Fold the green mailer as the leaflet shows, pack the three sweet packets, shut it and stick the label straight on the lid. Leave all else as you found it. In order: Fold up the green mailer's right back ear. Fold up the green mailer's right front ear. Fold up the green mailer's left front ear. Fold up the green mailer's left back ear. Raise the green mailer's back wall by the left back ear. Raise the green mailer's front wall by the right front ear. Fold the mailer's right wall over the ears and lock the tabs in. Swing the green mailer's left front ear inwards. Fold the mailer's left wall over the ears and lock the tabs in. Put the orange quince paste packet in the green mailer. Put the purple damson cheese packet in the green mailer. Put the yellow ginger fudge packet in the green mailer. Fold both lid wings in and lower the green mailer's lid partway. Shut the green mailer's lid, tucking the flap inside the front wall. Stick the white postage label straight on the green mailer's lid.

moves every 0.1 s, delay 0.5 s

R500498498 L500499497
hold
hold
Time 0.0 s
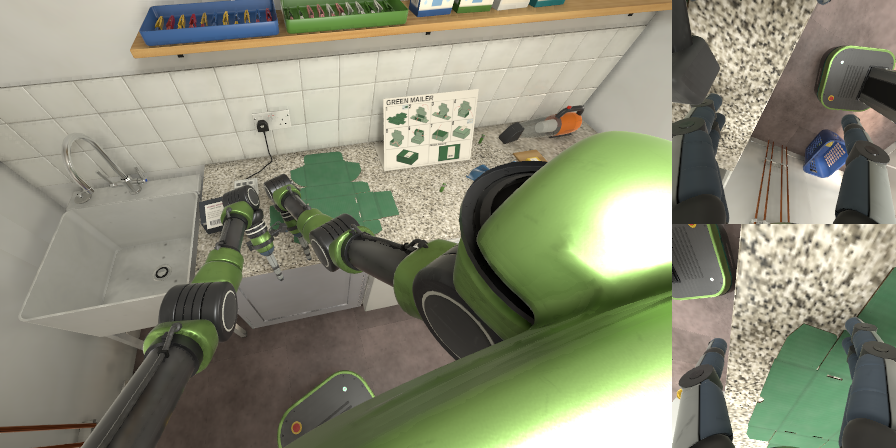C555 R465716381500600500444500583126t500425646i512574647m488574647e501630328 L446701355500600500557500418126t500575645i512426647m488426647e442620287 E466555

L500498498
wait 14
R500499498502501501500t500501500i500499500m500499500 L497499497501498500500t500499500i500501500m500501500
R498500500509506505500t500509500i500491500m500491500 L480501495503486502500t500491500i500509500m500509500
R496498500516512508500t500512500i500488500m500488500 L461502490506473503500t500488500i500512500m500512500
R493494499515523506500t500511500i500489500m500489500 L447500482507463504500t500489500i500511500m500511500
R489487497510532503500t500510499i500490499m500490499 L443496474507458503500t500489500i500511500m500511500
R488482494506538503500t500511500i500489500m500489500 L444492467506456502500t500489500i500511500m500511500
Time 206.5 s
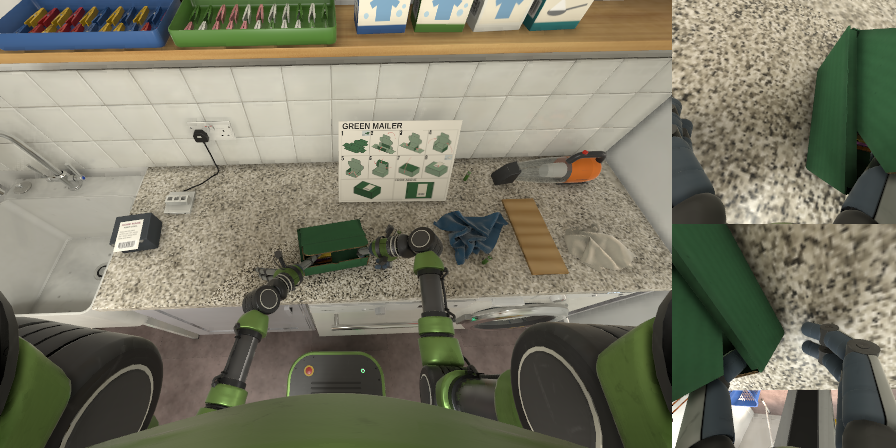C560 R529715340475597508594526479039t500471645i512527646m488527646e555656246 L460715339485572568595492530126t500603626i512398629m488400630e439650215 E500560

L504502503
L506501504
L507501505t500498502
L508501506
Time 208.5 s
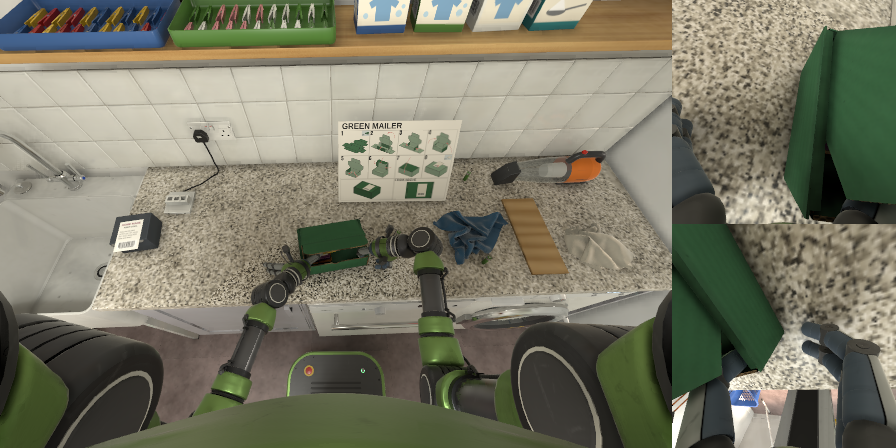C560 R528715340475597508594526479039t500471645i512527646m488527646e554656247 L466716344487572568595490530126t500599630i512398629m488400630e438652221 E500560

L492503471481490496500t500502498
Rt500500499 L493506479482491496500t500499501
L495509488485494496500
L497507495
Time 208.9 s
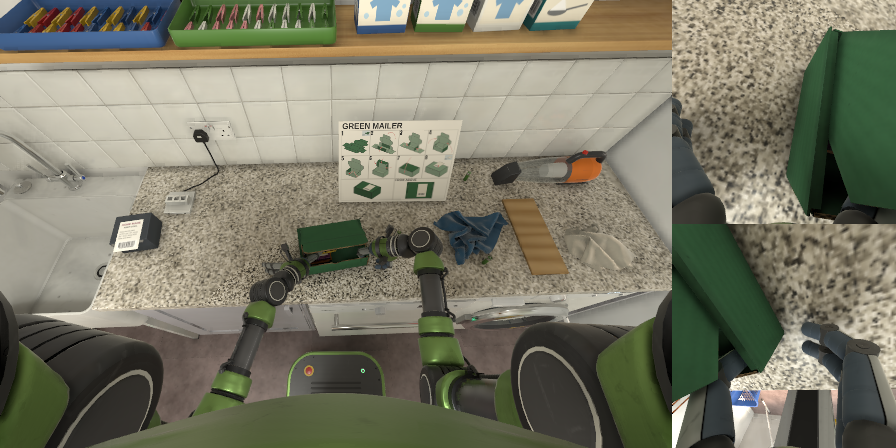C560 R529715340475597508594526479040t500470646i512527646m488527646e555656246 L465716343486576564594491531126t500601629i512398629m488400630e439652221 E500560

hold
hold
Lt500499500
hold
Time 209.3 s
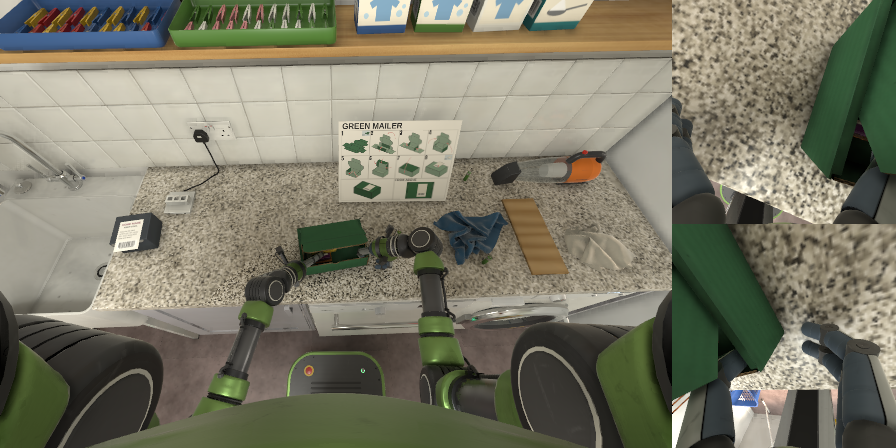C560 R529715340475597508594526479040t500471646i512527646m488527646e555656247 L462717335484588546590494542126t500604626i512398629m488400630e438652219 E500560

hold
L500501499
L500503499t500503498
L499505499t500504497
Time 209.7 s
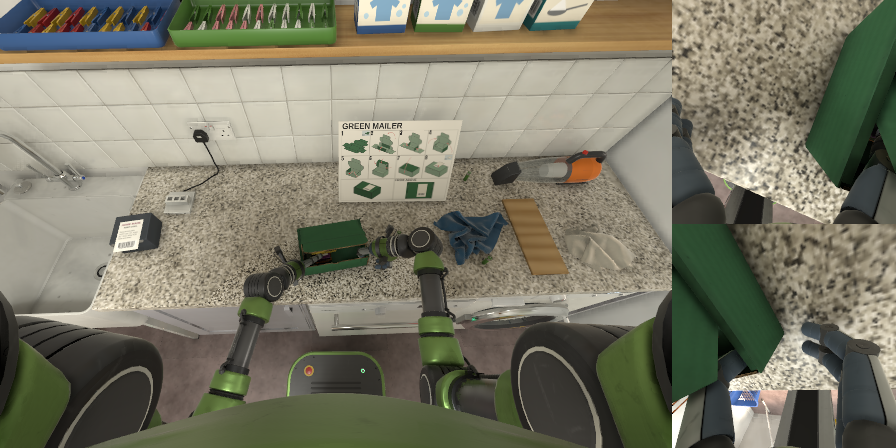C560 R529715340475597508594526479040t500470645i512527646m488527646e555656246 L462719334485590540590495544126t500604626i512398629m488400630e439652220 E500560

hold
L500502500
L502501501501502500500
L504501503502504500500t500499501
L505501506503506500500
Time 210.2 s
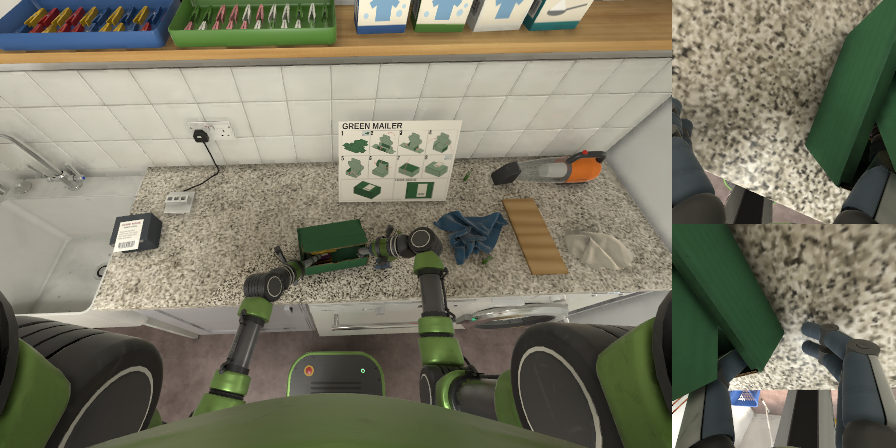C560 R529715340475597508594526479040t500470645i512527646m488527646e555656246 L462719334485590540590495544126t500601628i512398629m488400630e439652220 E500560

L506501508503507500500t500498501
L506502509504507500500t500498501
L506501509504507501500t500498501
L506501508504507501500
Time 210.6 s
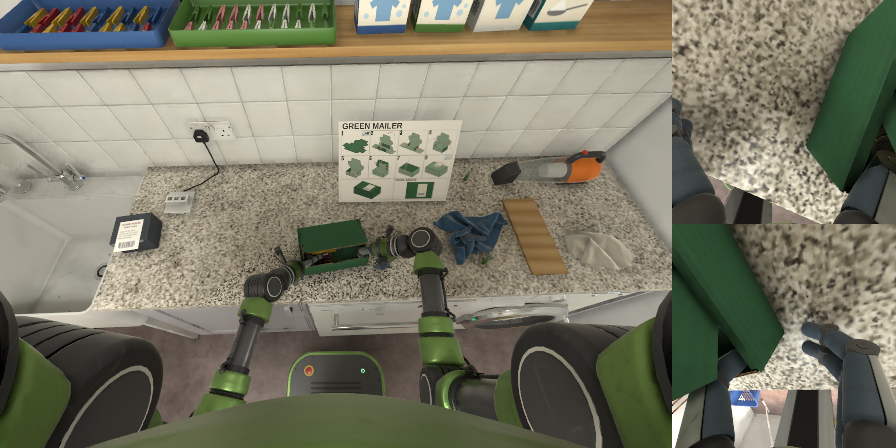C560 R529715340475597508594526479040t500470645i512527646m488527646e555656246 L462720334486590541590494544126t500605625i512398629m488400630e440652221 E500560

L505502507503506502500
Lt500503498
L502502502t500504497
L501501500
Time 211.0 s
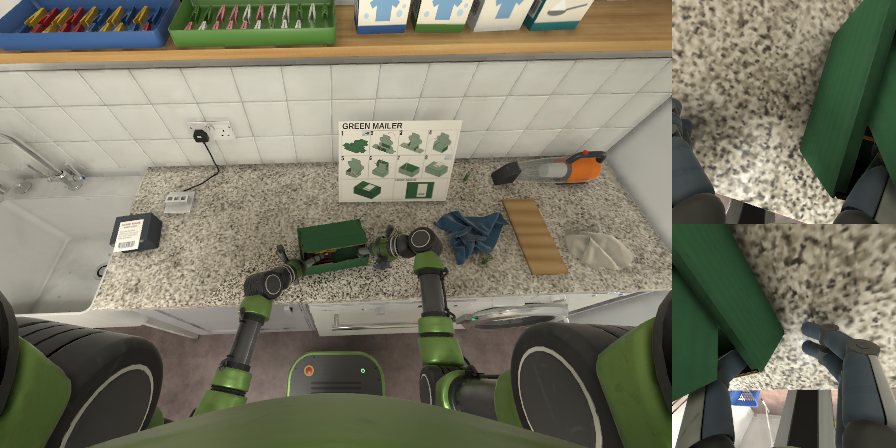C560 R529715340475597508594526479040t500470645i512527646m488527646e555656246 L464720337490589545593492537126t500602627i512398629m488400630e440653222 E500560

Lt500501499
hold
hold
Lt500499500
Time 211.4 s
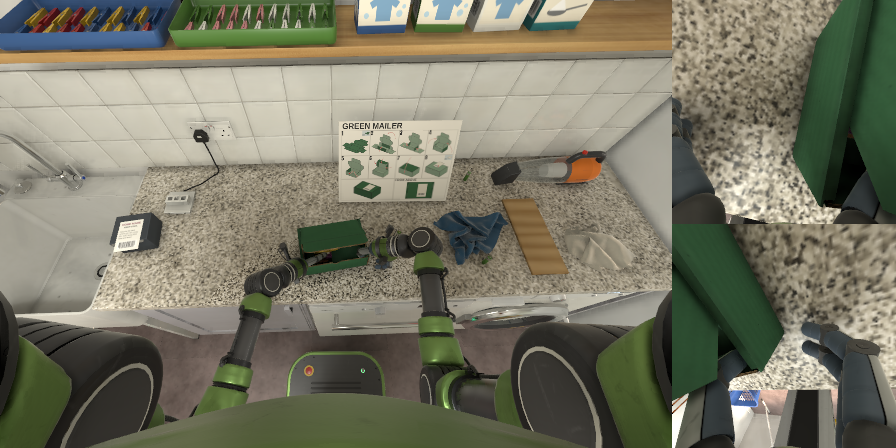C560 R529715340475597508594526479040t500471645i512527646m488527646e555656246 L466720339493587549595490530126t500601628i512398629m488400630e441653224 E500560

hold
R497498500 L500500501502502502500
R495495502 L499501504503503503500
R494490503 L500501506505505504500
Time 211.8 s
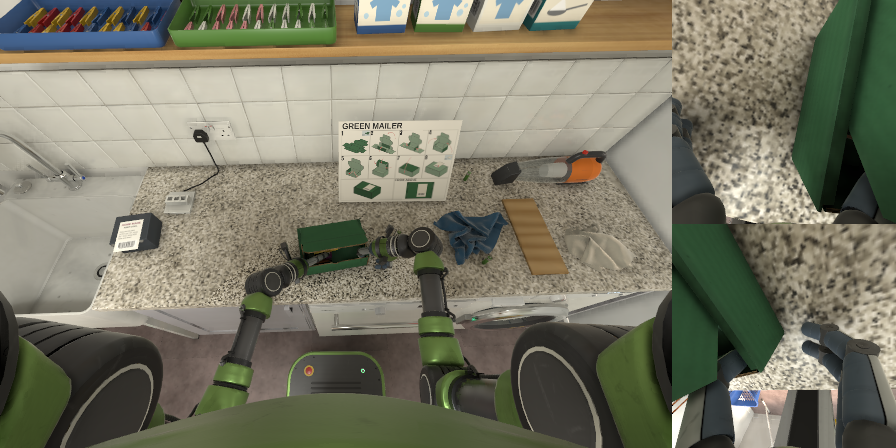C560 R529715340475597508594526479040t500471645i512527646m488527646e555656246 L466720339493587549595491530126t500604626i512398629m488400630e441653224 E500560

R495486502 L501500507505505505500t500504497
R497484501501500503500 L502500508505506505500
R498482500501500506500 L504500508505506505500t500504497
R500483498505500507500 L504497506506505503500t500501499
R500483497510500507500 L503493503507503502500
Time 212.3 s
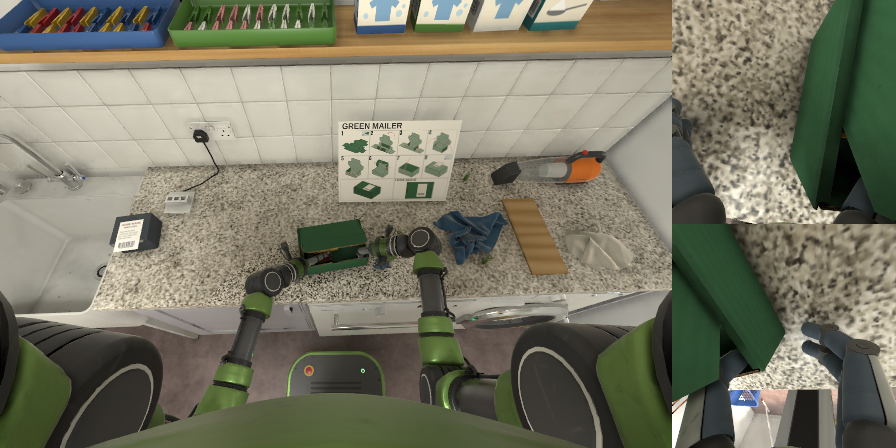C560 R528714341475597508594526479040t500470645i512527646m488527646e554656247 L466720340493586551596491528126t500601628i512398629m488400630e441653224 E500560

R502484494515500506500 L499486496510502501500t500499501
R503484490517500505500 L495477489513502501500t500499501
R507483484516500504500 L492468477515502501500t500498501
R511483478513500502500 L492459467515501502500t500498501
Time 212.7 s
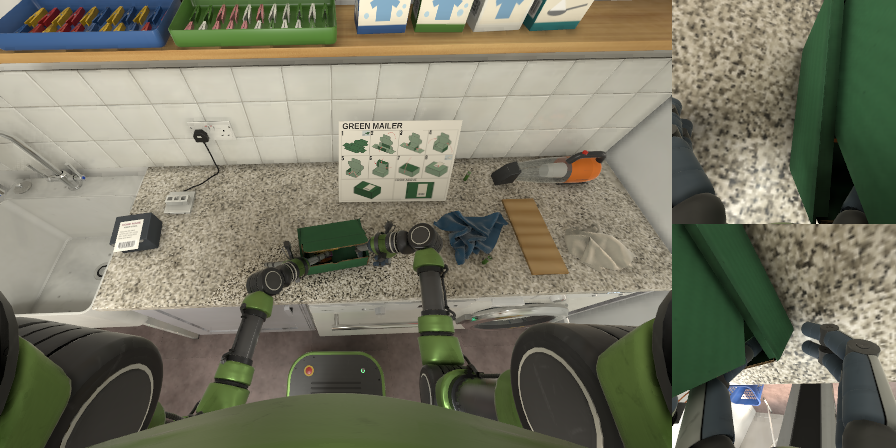C560 R527710341473596509594528479040t500470645i512527646m488527646e555656247 L467720343493583556597494521126t500605625i512398629m488400630e441653225 E500560

R520483476509500501500 L494460455514501503500
R530483477505500499500 L496464447512502505500
R539481488501501496500 L496467441510505508500
R543481499498502493500 L494468440508508511500
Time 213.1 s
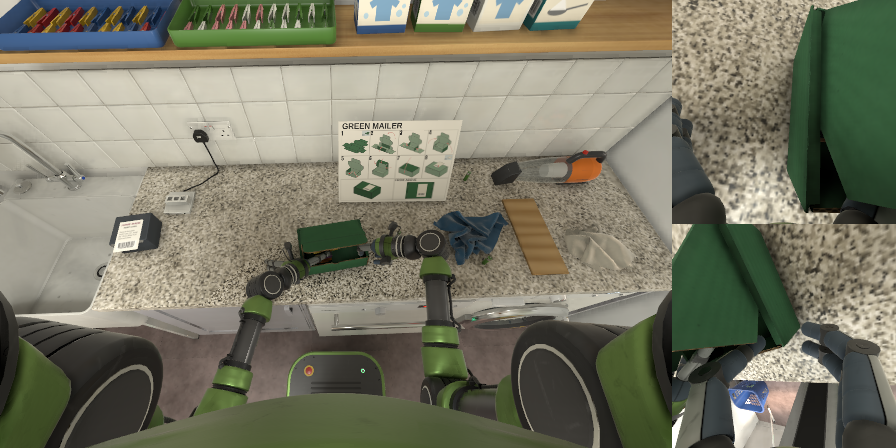C560 R527704340466592522591537484040t500470645i512527646m488527646e554656239 L467716343494576564598493517126t500605625i512398629m488400630e440652221 E500560

R535485505497502494500 L494475455505507510500
R521491505 L496485474
R509496502498500498500
hold
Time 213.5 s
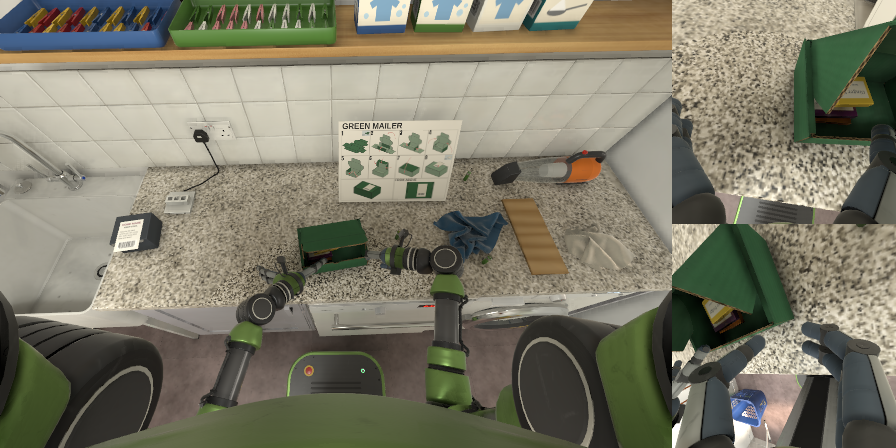C560 R533699334465588533591541489040t500470645i512527646m488527646e551654230 L465703331493565575599494515126t500600629i512398629m488400630e436645204 E500560

hold
R500500500
hold
hold
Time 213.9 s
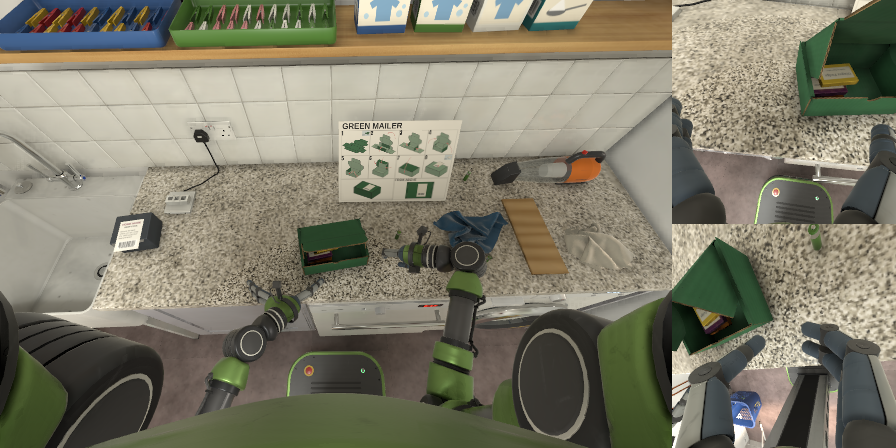C559 R544694334470590532592536487040t500470645i512527646m488527646e550655233 L463695315492559580600503507126t500600629i512398629m488400630e429635190 E500560

hold
R499500501
hold
hold
hold
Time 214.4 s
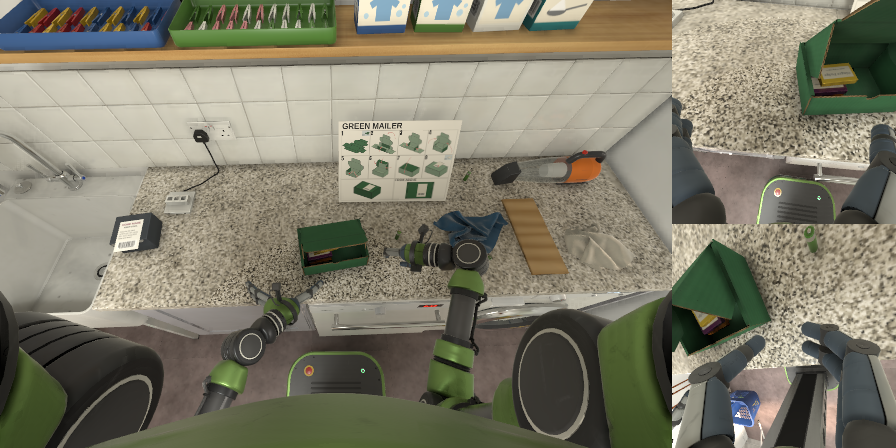C560 R545693334471591531593534486040t500470645i512527646m488527646e550655233 L463694314492559580600504507126t500600629i512398629m488400630e428634189 E500560

R500500499
Lt500501500i500503502m500500501
Lt500493506i500511508m500508506
Lt500482513i500520514m500519513
Lt500476516i500523515m500525515
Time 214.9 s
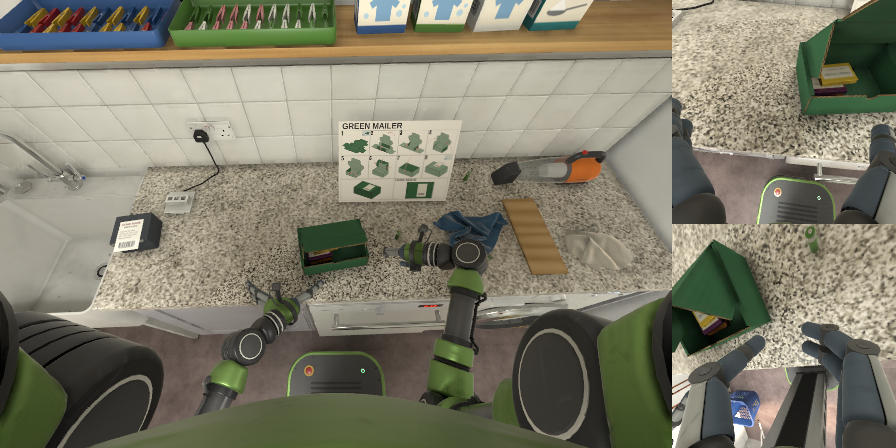C560 R545693334471591531593534486040t500470645i512527646m488527646e550655233 L463694314492559580600504507126t500600629i512398629m488400630e428634189 E500560

Lt500481511i500519511m500520511
Lt500489506
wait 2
R497498516501497499500 L505495498500504506500t500497501i500504501m500504501
R494496532501495497500 L510490497499508512500t500495500i500506500m500506500
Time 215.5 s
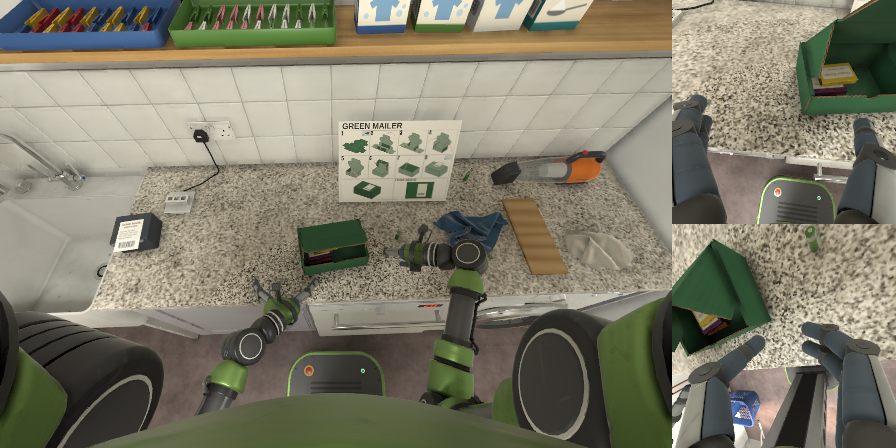C560 R545693334471591531593534486040t500470645i512527646m488527646e550655233 L463694314492559580600504507126t500583642i512417642m488418642e428634189 E500560

R491494545501492496500 L514486497499510516500t500495500i500506500m500506500
R490494550500491496500 L515485498498511518500t500496500i500505500m500505500
R490493550500491496500 L515485498498511518500t500496500i500505500m500505500
R489493550500491496500 L515484497498511518500t500496500i500505500m500505500
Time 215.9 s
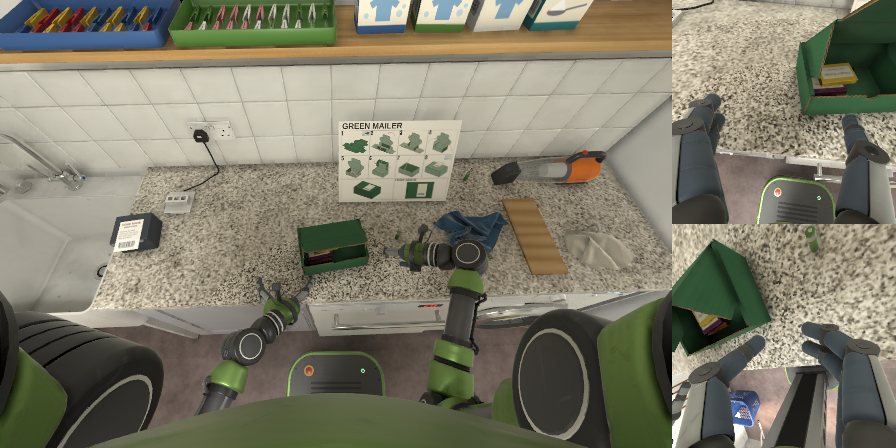C560 R545693334471591531593534487040t500470645i512527646m488527646e550655233 L463694314492559580600504507126t500575645i512425646m488426646e428634189 E500560

R487493549501491496500 L515484497499511518500t500496500i500505500m500505500
R485494547501490496500 L515484497499511518500t500496500i500505500m500505500
R480495545501489496500 L515484498499511518500t500496500i500505500m500505500
R474496542501488495500 L515485498498510518500t500496500i500505500m500505500
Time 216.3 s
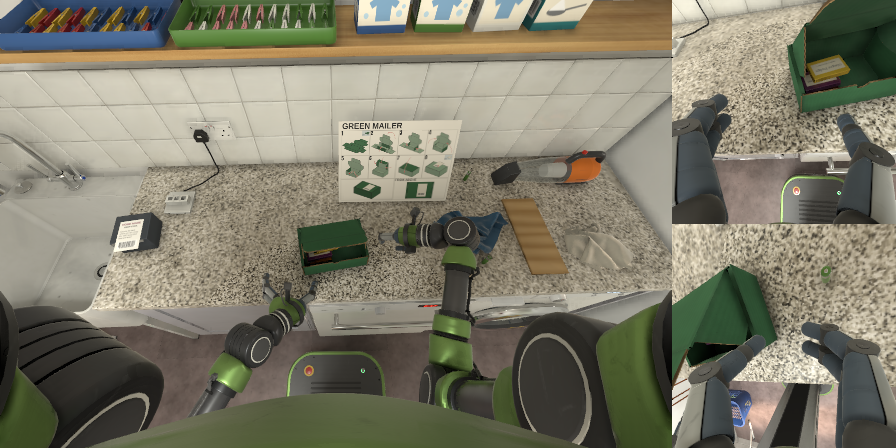C560 R542692348472592529595530495040t500470645i512527646m488527646e554656246 L468690313491559580598522495119t500570646i512433647m488433647e419635193 E500560

R467498537501487495500 L516484499498510518500t500496500i500505500m500505500
R461500530501487494500 L516485500498510518500t500496500i500505500m500505500
R456502521502487494500 L517485501498511518500t500496499i500505500m500505500
R453503513502488495500 L518485502498511518500t500496499i500505500m500505500
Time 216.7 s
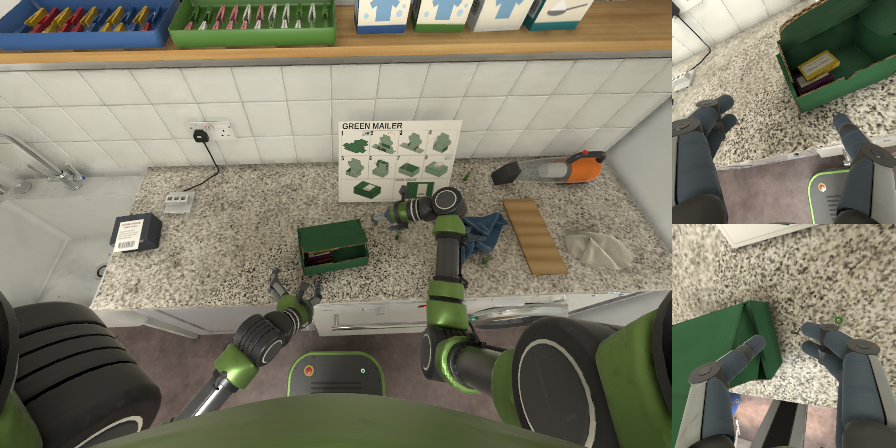C560 R538690364474593526596526505040t500470645i512527646m488527646e557655264 L473685312489558581590541482108t500564646i512439647m488440647e410637202 E500560

R451504507502488495500 L519485503498511518500t500496500i500505500m500505500
R450505504501490496500 L519485505498511518500t500495500i500505500m500505500
R450506500501492497500 L519486506498511518500t500494500i500505500m500505500
R449506497500494498500 L520486507498511518500i500505500m500505500
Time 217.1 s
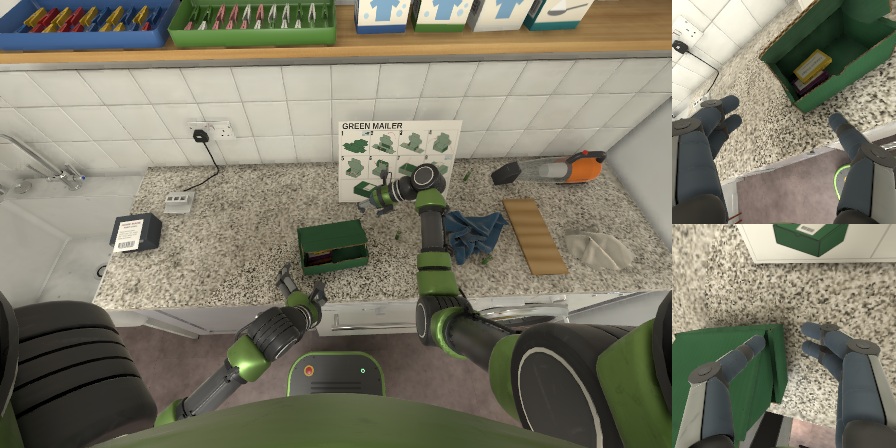C560 R527690376476594523596520520040t500470645i512527646m488527646e556650279 L478680312487557581577557471097t500560646i512445646m488445647e408642212 E500560

R450507493 L520486508498511518500t500495500i500505500m500505500
R453508492 L521486509498511518500t500494500i500505500m500505500
R467518492 L520486509498511519500t500494500i500505500m500505500
R482529494 L521486509498511518500t500495500i500505500m500505500
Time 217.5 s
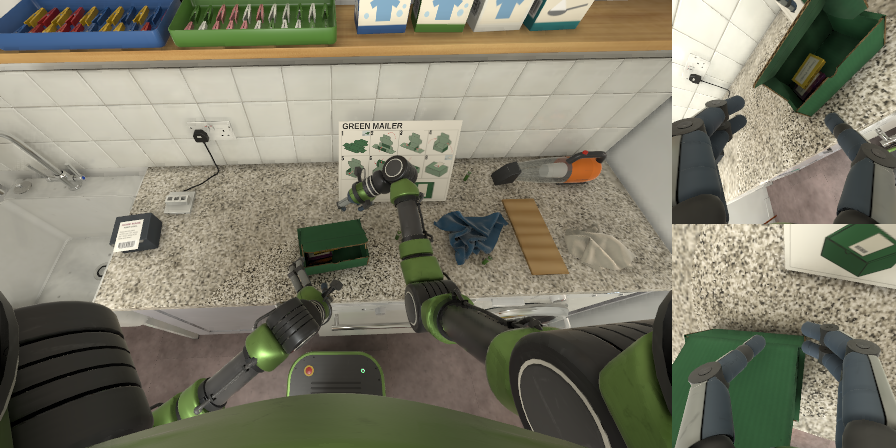C560 R511692379478595521594514532040t500470645i512527646m488527646e551647287 L484675314486556581559571461086t500554645i512450646m488451646e413647222 E500560

R494534495 L521486509498511518500t500495500i500505500m500505500
R499532495 L520488510499511517500t500495500i500505500m500505500
R501524495 L513497515499508512500t500495500i500505500m500505500
R501516495501500500500 L504506521499504508500t500495500i500505500m500505500
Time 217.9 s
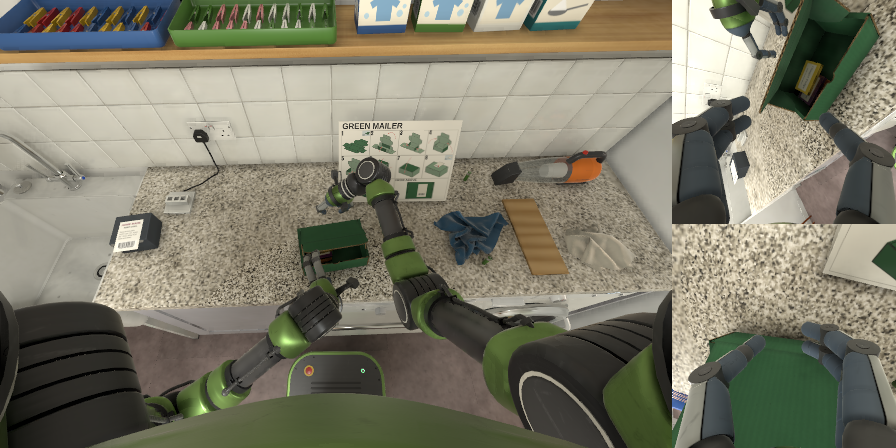C560 R495695378479596520593513536040t500470645i512527646m488527646e545646289 L490671317485555582538580453074t500548645i512456646m488456646e423652232 E500560

R501508495 L498512524t500495500i500505500m500505500
R500503496 L496514523t500495500i500505500m500505500
L496513519t500495500i500505500m500505500
L497510515t500495500i500505500m500505500
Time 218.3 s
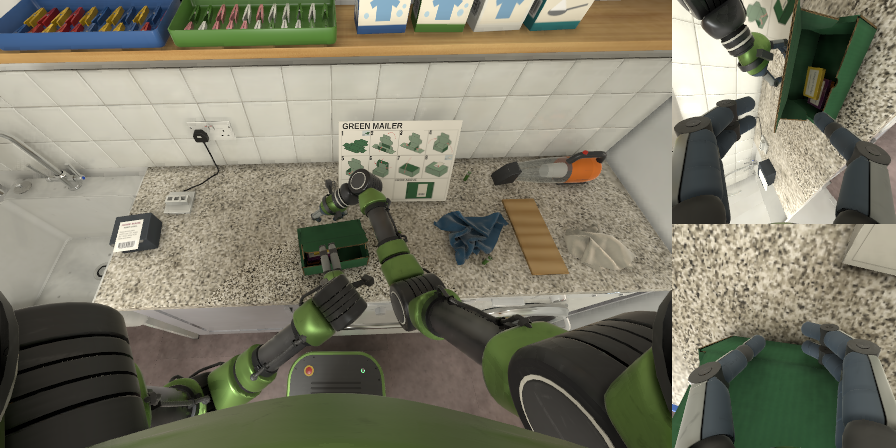C560 R492705376479596520592513536040t500470645i512527646m488527646e543646288 L496667320485553583515584449063t500542645i512461646m488462646e434655240 E500560

L498506510t500495500i500505500m500505500
L499504506t500495500i500505500m500505500
Rt500501501 L499502503t500495500i500505500m500505500
Lt500495500i500505500m500505500
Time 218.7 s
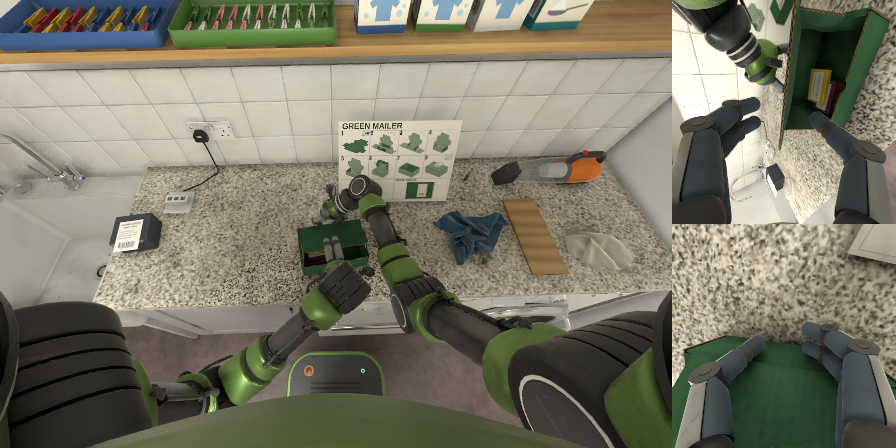C560 R492708375479595521593513536040t500471645i512527646m488527646e543646287 L496671328484553583510585447052t500536645i512467646m488467647e439656242 E500560

Lt500495500i500505500m500505500
L500500499t500495500i500505500m500505500
Lt500495500i500505500m500505500
Lt500495500i500505500m500505500
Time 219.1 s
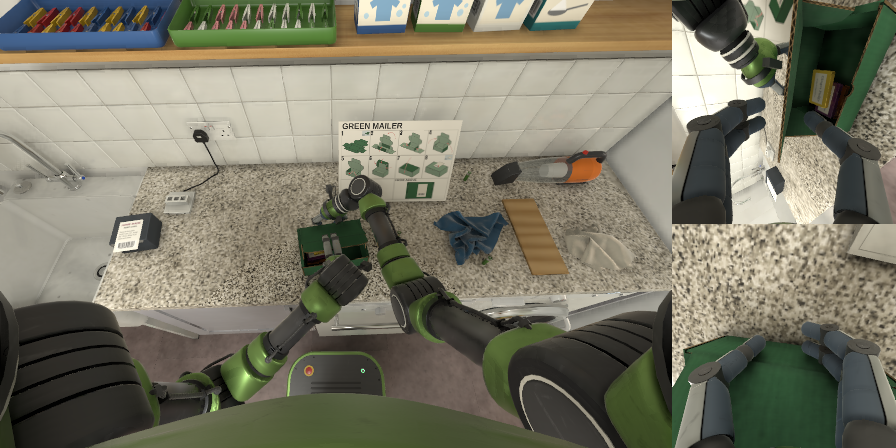C560 R492708375479595521593513536040t500471645i512527646m488527646e543646287 L496673332484553583510585448041t500531645i512472647m488473647e440656243 E500560

Lt500495500i500505500m500505500
Lt500495500i500505500m500505500
Rt500500499 Lt500495500i500505500m500505500
Lt500495500i500505500m500505500
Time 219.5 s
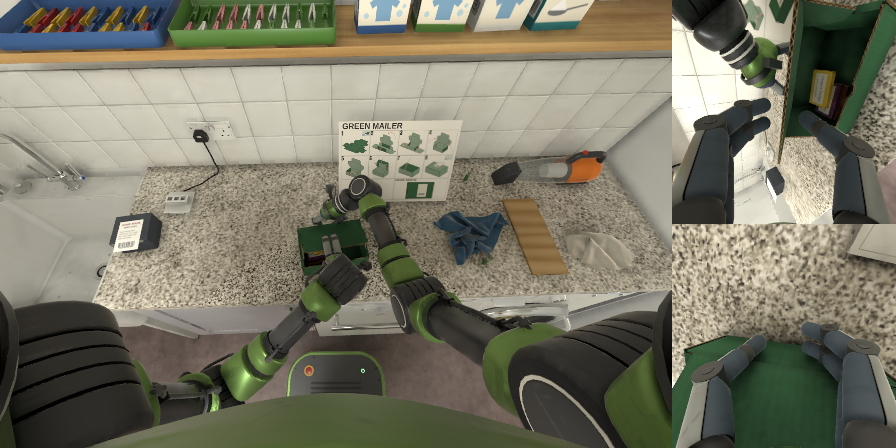C560 R492708375479595521593513536039t500471646i512527646m488527646e543646287 L495673332484553583510585448029t500525645i512478646m488478647e440656243 E500560

Rt500499499 Lt500495500i500505500m500505500
Lt500495500i500505500m500505500
Rt500499500 Lt500495500i500505500m500505500
Lt500495500i500505500m500505500
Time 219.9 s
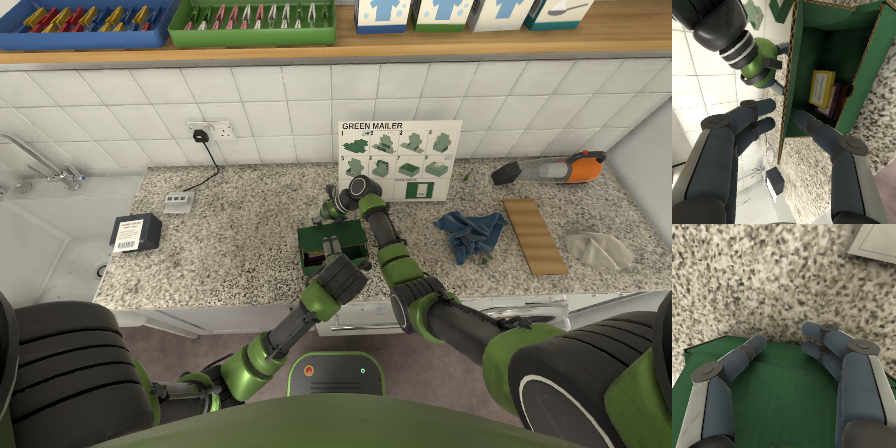C560 R492708375479595521593513536039t500471646i512527646m488527646e543646287 L495673332484553583510585448018t500519645i512483647m488484647e440656243 E500560

Lt500495500i500505500m500505500
Lt500495500i500505500m500505500
Rt500500501 Lt500496498i500504498m500504498
Lt500487493i500510495m500511494
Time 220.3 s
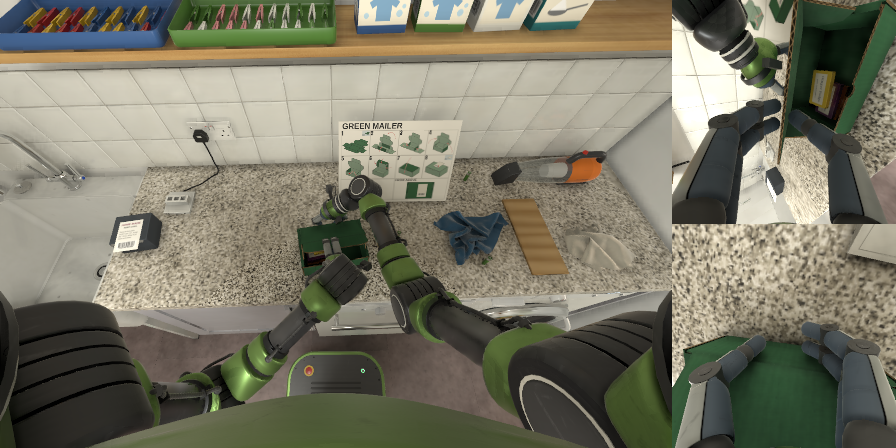C560 R492708375479595521593513536039t500471645i512527646m488527646e543646287 L495673332484553583510585448006t500513645i512489647m488490647e440656243 E500560

R501499498 Lt500479487i500517491m500518490
Lt500477486i500518490m500519490
Li500518490m500519490
R500499498
hold
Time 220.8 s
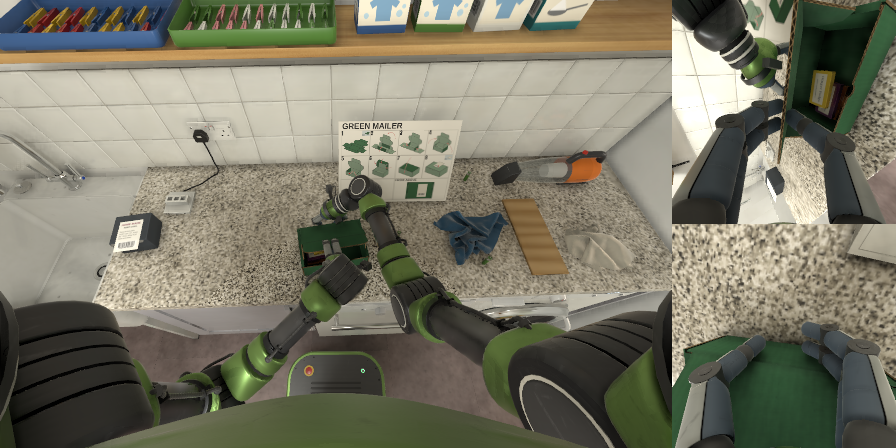C560 R492708375479595521593513536039t500471645i512527646m488527646e543646287 L495673332484553583510585448000t500509646i512493647m488493647e440656243 E500560

hold
L500501497505500501500
L501503496511500502500
L501508495518500503500
L501511494522500504500
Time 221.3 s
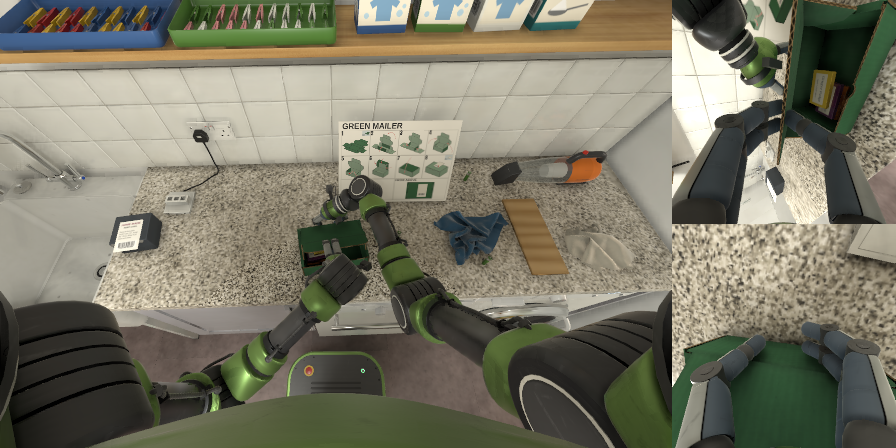C560 R492708375479595521593513536039t500471646i512527646m488527646e544647286 L495673332484553583510585448000t500507644i512494646m488494646e440656243 E500560

L501512495521501504500
Rt500500499 L500512497518501503500
L500512499516501503500t500480489i500519490m500521489
L500512499514500503500
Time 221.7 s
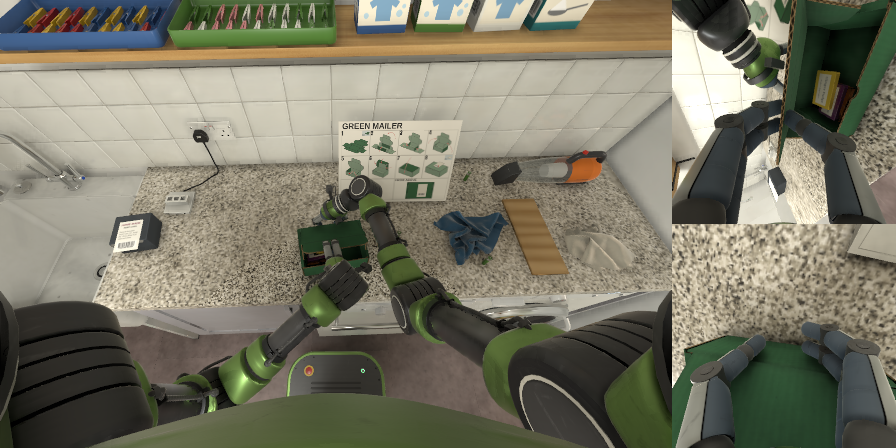C560 R492708375479595521593513536039t500471646i512527646m488527646e543647286 L495674332483547586509588454000t500507644i512494646m488493646e438656242 E500560

Rm500501501 L500513500514500503500
L499514500515500503500
L499515501515500503500
L499516503515500503500
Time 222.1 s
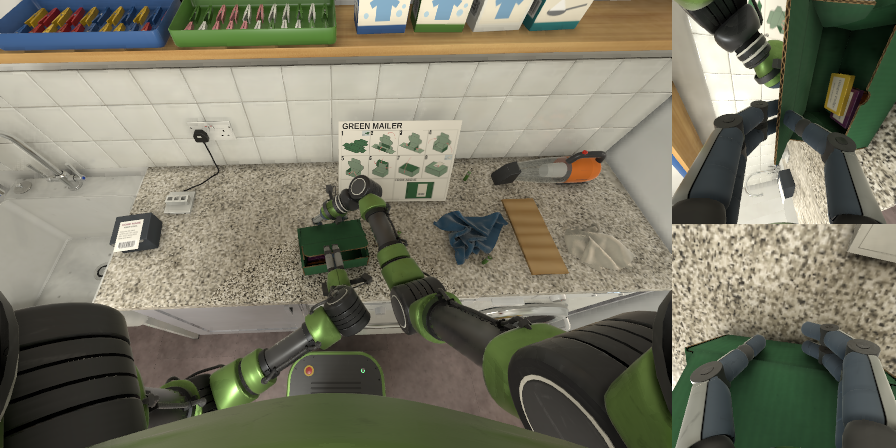C560 R492708375479595521593513536039t500471646i512527646m488527646e543647287 L496677331482526595505597474000t500506643i512493646m488493647e432655240 E500560

Rt500500501 L498520505518500503500t500482490i500521489m500522488
L498524507520500504500t500484492i500522489m500523488
Rt500499501 L498526508519501504500t500483491i500521490m500522490
Rm500499499 L498526508517501503500
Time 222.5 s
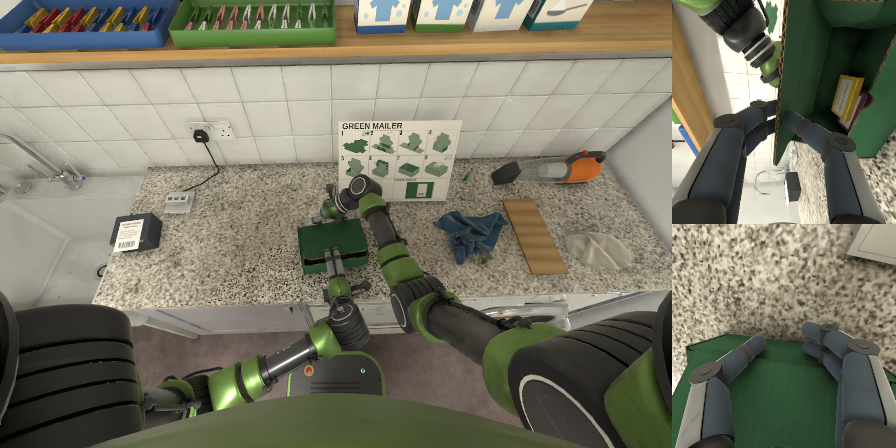C560 R492708376479595521593513536039t500471645i512527646m488528647e543646288 L496680331481509598502600491000t500506643i512492646m488492647e429655240 E500560

L498523508512501502500
Rt500498500 L498520508507500501500
L498514508t500493497i500527487m500528486
hold
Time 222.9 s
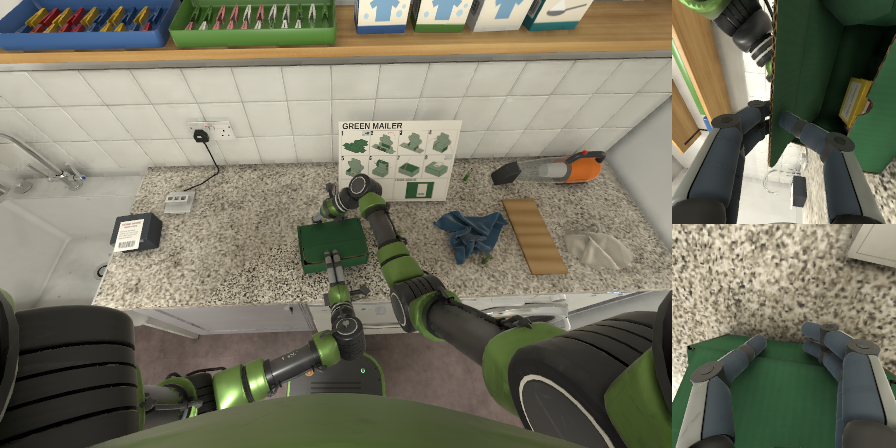C559 R492708377479595522593513535039t500472646i512527646m488529647e543646288 L496685331481488597498599512000t500501640i512489647m488489647e430655241 E500560

Rm500498500
Rt500497500
hold
hold
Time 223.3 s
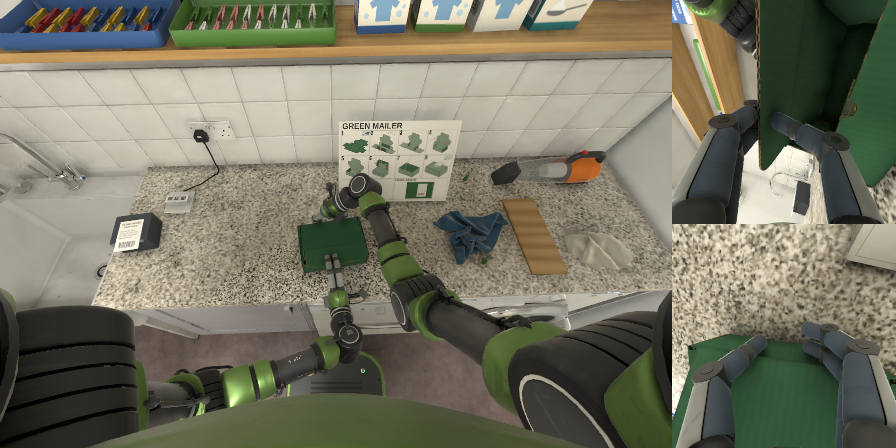C560 R492707377479595522593513535039t500472646i512527646m488529646e543646289 L496691331482473595495596526000t500494636i512485649m488485650e433655243 E500560

Rt500496500 L497505510496499500500t500497500i500515495m500515495
L497508513494499499500t500500501i500501500m500501500
L496507514489499498500t500502501i500499500m500499500
L497503512485500497500t500504500i500498499m500498499
L497499508482500497500t500505500i500498499m500498499
L498498505480500496500t500513504i500495498m500494498
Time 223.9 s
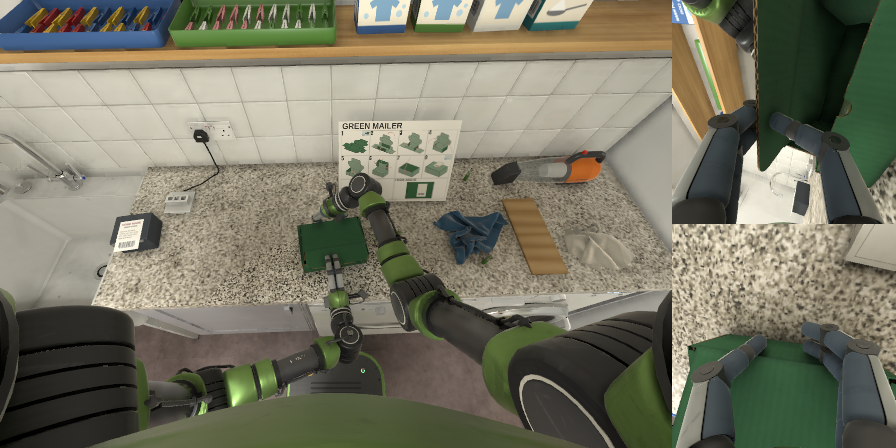C560 R492707377479595522593513535039t500472646i512527646m488529647e543646289 L496692331482473595495596527000t500493635i512484649m488484649e434656243 E500560

L498497505478500496500t500520508i500495498m500494498
L499497505477500496500t500519508i500496498m500496497
L499497505476500496500t500515506i500498498m500499497
Rt500499500 L500498504476500495500t500509503i500501499m500502499
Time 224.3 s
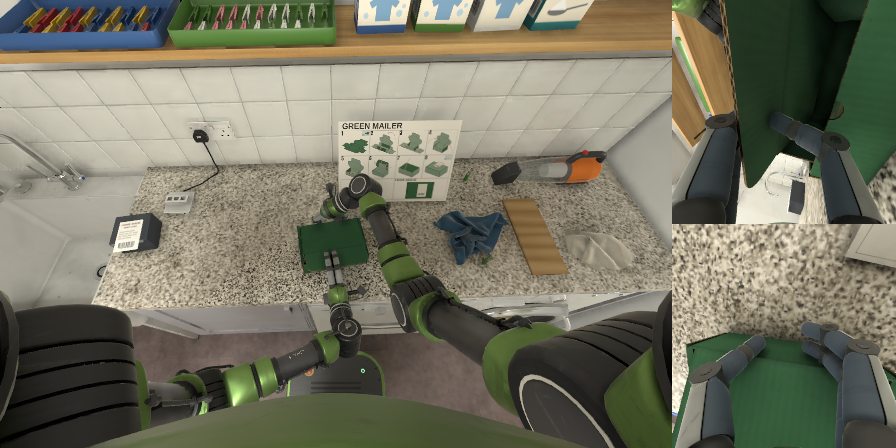C560 R492708376479595521593513535040t500470645i512527646m488527647e543646287 L495694334482482597497598518000t500495636i512481649m488481650e434655241 E500560

L501499499476500495500m500503500
L502501495477500495500t500503501i500502501
Rt500500501m500501500 L502503493478500496500i500503500
L501504495480500496500i500503500m500503500
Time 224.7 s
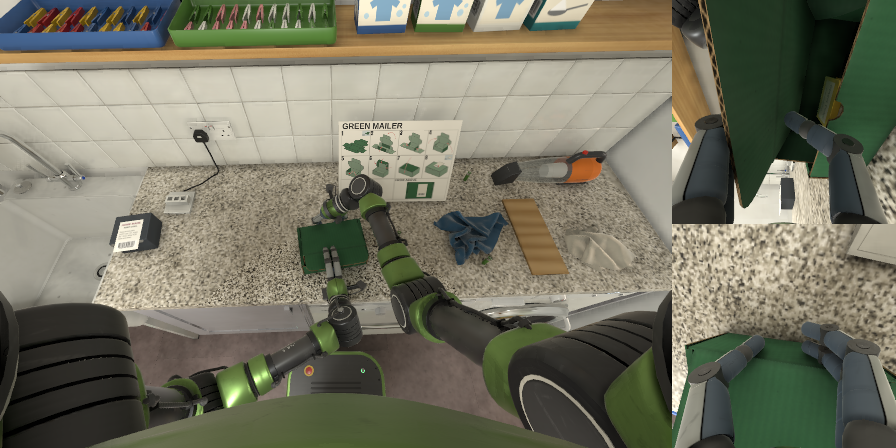C560 R492708375479595521593513536041t500470645i512527646m488527646e544646287 L495694337481506598501600494019t500512642i512476647m488476647e432655240 E500560

Rt500501501 L501505499483500497500i500504500m500504500
Rt500501500 L500506501486500497500m500504500
L500506501491500498500
L500506500495500499500m500503500
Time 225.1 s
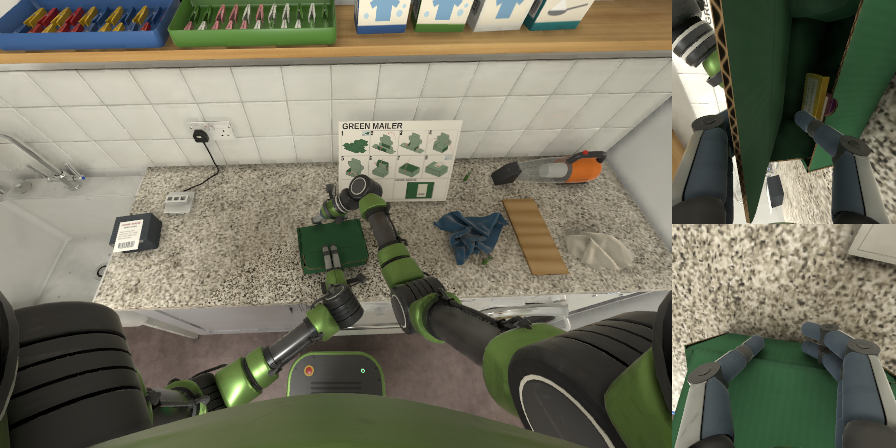C560 R492708375479595521593513536041t500469645i512527646m488527646e543646287 L494695337482533593506594467027t500521645i512476646m488476647e434655239 E500560

L500505499
Rt500501500
Li500502499m500502499
Lt500502500
